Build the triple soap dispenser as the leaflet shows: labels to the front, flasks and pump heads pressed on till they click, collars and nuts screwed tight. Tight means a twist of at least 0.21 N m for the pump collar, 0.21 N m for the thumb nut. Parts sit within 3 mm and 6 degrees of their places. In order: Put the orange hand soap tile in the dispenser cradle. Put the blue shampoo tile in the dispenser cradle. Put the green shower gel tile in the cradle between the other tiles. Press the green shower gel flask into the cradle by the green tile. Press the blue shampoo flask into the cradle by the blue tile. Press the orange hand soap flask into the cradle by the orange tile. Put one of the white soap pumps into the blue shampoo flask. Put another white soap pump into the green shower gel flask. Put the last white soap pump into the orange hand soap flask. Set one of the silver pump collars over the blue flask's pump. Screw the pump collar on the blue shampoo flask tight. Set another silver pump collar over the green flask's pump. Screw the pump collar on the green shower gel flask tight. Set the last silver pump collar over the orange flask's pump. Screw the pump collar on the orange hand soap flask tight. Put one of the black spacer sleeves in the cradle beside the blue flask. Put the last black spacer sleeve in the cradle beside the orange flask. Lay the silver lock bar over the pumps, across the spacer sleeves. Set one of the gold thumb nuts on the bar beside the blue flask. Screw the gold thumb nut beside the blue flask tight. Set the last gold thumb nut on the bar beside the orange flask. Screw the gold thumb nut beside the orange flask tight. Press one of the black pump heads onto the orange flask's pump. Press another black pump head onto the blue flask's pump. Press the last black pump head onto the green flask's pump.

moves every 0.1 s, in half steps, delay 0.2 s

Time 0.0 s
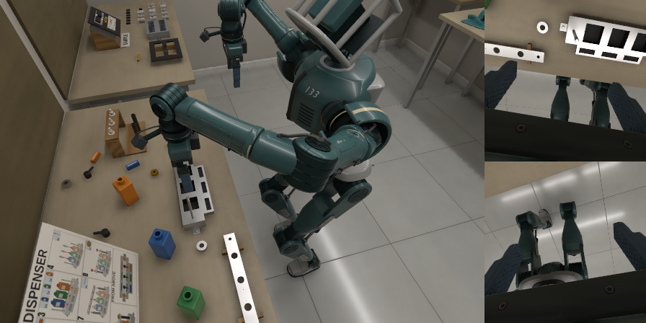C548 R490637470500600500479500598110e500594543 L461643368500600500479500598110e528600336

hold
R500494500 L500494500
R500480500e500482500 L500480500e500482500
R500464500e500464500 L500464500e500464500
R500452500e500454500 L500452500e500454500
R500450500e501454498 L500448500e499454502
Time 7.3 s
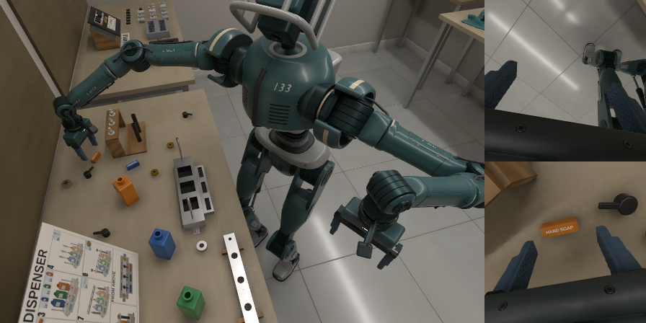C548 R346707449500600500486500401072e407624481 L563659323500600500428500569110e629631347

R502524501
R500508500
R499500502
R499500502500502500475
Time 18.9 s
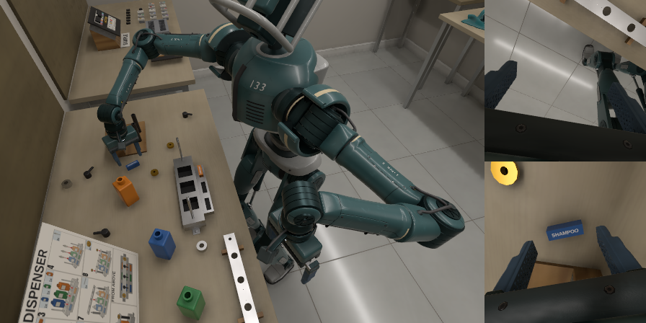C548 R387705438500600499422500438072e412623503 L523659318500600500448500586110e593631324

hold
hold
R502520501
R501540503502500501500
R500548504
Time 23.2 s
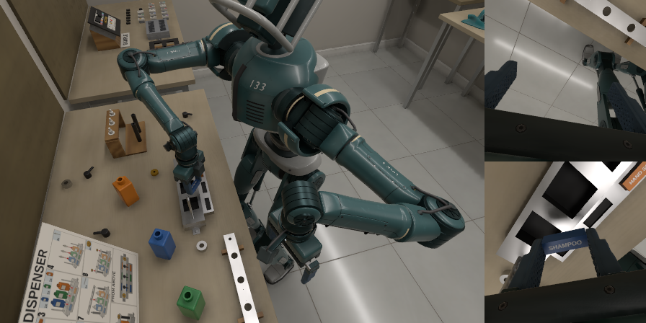C548 R458696396500600500523500597049e415616451 L523659318500600500448500586110e593630324

R539548476500438500500
R518544489498456499500
R504526497498478499500
hold
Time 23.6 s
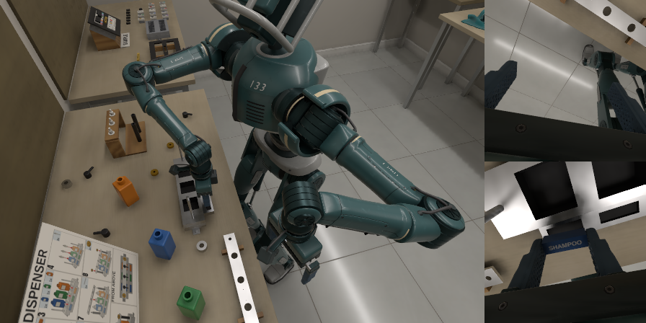C548 R466706391500600500476500597049e419622442 L523659318500600500448500586110e593631324

hold
hold
R499510502502500501500
R499520502
R499524502502500501500
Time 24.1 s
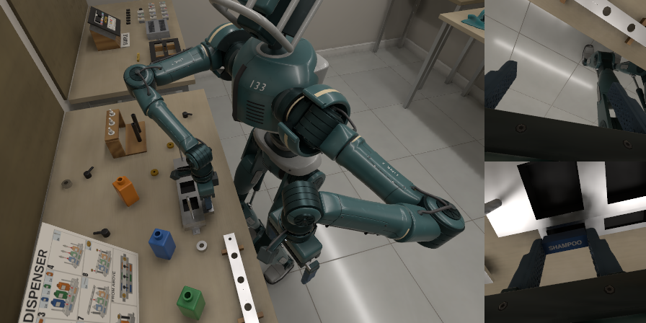C548 R466707390500600500473500596049e420623441 L523659318500600500448500586110e593631324

R498522499
R500514500
hold
hold
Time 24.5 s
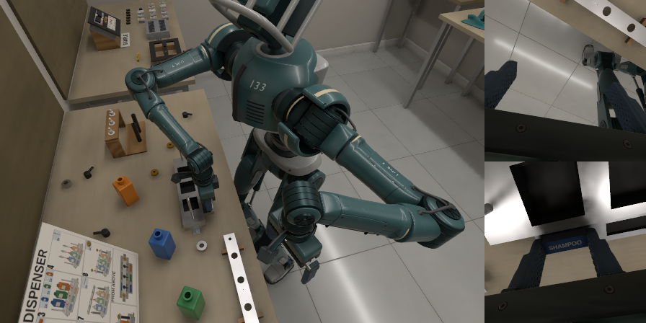C548 R465712391499600501473499596049e420626441 L523659318500600500448500586110e593631324

R502502501501500498509
hold
R500502500500500500500
hold
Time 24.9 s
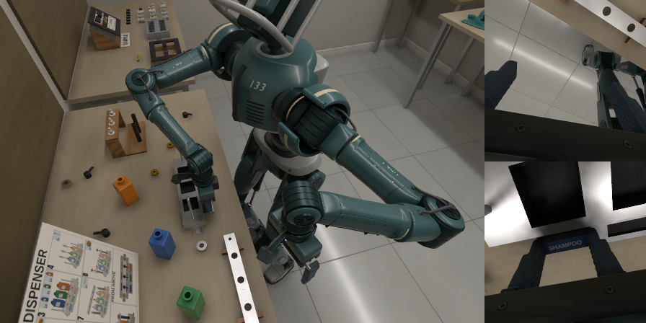C548 R466712391500600501473499596058e420626441 L523659318500600500448500586110e593631324

R499500502
hold
R500500500
hold
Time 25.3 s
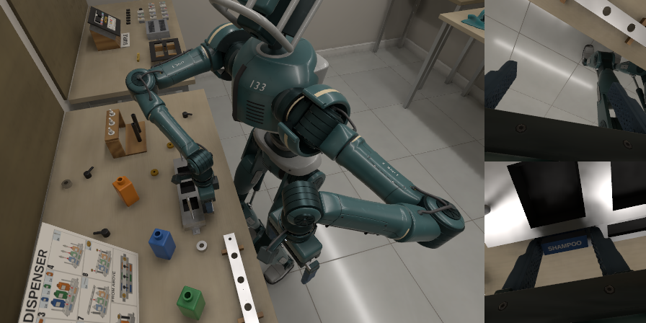C548 R466712391500600501473499596058e420626441 L523659318500600500448500586110e593631324

hold
R500478500 L489512491500498500462
R499452502 L475526479
R496420507500498500500 L454544463500496500500
R493396517500496500500 L438560451500494500500
R484384537501494498500 L427570443500494500500
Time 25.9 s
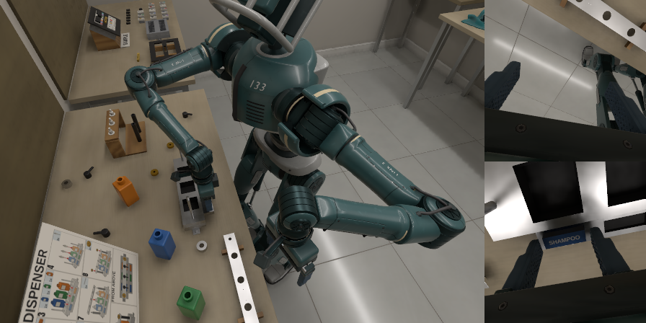C548 R465705391500600501473499596058e419620442 L520663315500600500447500585094e590627321

R471386559501494498500 L421576437500494500500
R459404580500492500500 L419578436499492502500
R449422595500490500500 L417580435499492502500e403472461
R438442598501492498500e482464637 L417578435499494502500
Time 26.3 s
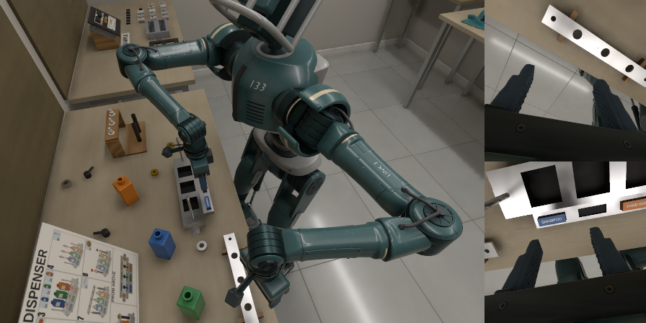C548 R461681400500600500469500595058e413606458 L504678302501600501443500582072e575616312

R425456596503492499500 L416578437499494502500
R411466592502492501500 L422572440499492502500
R400470593500492500500 L429568446499494502500
R395470604500492500500 L445550460499496502500
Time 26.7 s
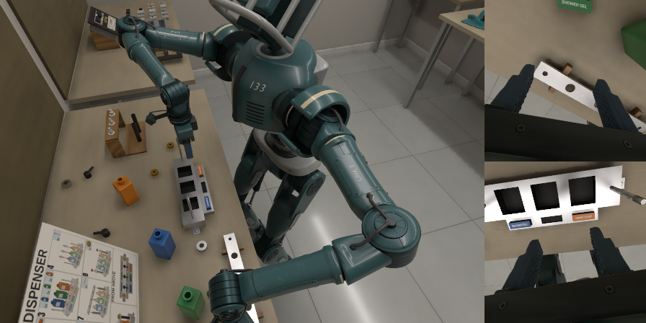C548 R447669421500600500462500593058e411601489 L487695288501600501439500579072e552615306

R400470620502492501500e552522656 L463532472
R412470639502492501500e574530654 L483514486499498502500
R427470654502492501500e593544649
R451472661502492501500e606558633 L500500500
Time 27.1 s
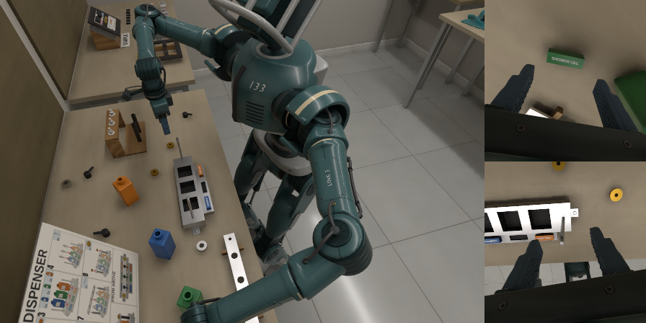C548 R425662444500600500457500590058e421606523 L477704280501600501437500577072e539618306

R470474660502492501500
R486484643503490499500
R497492623503492499500 L500502500
R505508585503494499500
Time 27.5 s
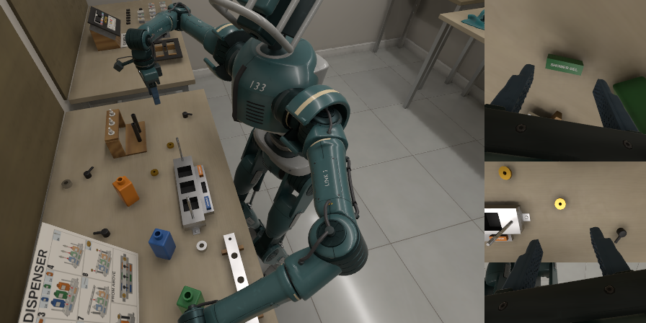C548 R416656477500600499452500588058e445619547 L477704280500600500436500577072e539618306

R509520549e547532522
R506516522
hold
hold
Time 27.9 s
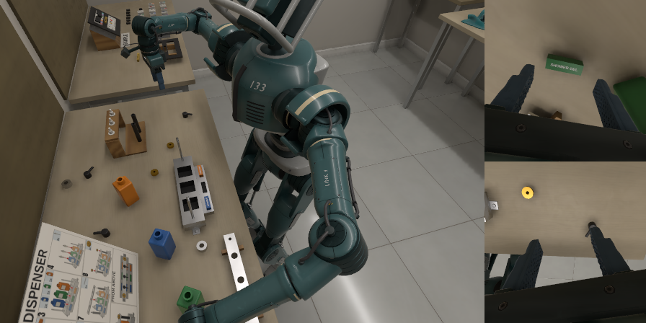C548 R418658493500600500448500586058e456626553 L476705280500600500436500577072e539619306

R500502500
hold
hold
L499518497
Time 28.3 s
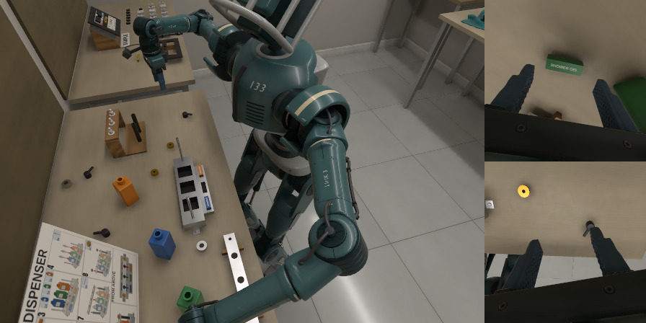C548 R418659493500600501448500586058e456626553 L476705280500600500436500577072e539619306

L499538497
L499544497
L498538499
L498522499
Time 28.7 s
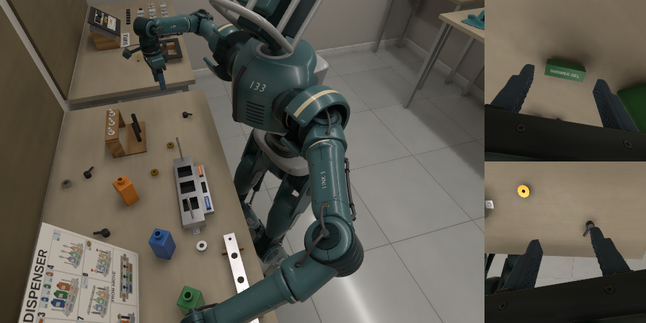C548 R418659493500600501448500586058e456626553 L476711279500600501436500577072e537621306

L500508500
hold
L500500500498500499475
hold
